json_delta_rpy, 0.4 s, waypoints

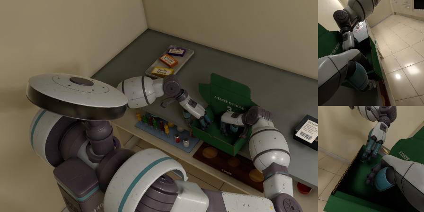R 637 4 880, 1 19 -98, 6 98 19, 0, tips 20 65 147, 35 55 151, 5 67 153. L 567 136 904, 1 1 -100, -27 96 1, 32, tips 22 -36 152, 30 -85 155, 6 -91 154. Base. Camera -254 -645 2215, 44 55 -71, 67 -73 -15

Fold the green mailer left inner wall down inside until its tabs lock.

{"right": {"position": {"x": 1.2, "y": -0.7, "z": -1.0}, "thumb": {"thumb_x": -1.6, "thumb_y": -12.6, "thumb_z": 4.1}, "index": {"index_x": -1.8, "index_y": 8.4, "index_z": 4.4}, "middle": {"middle_x": -0.1, "middle_y": -0.2, "middle_z": 0.8}}, "left": {"position": {"x": 0.4, "y": -0.3, "z": -1.0}, "rotation": {"roll": 0.1, "pitch": 0.1, "yaw": 0.0}, "grip": 0.22, "thumb": {"thumb_x": 0.0, "thumb_y": -1.8, "thumb_z": 0.0}, "index": {"index_x": 0.0, "index_y": 4.3, "index_z": -1.1}, "middle": {"middle_x": 0.0, "middle_y": 2.9, "middle_z": 0.0}}, "base": {"forward": 0.0, "left": -0.1, "turn_left": 0.0}}
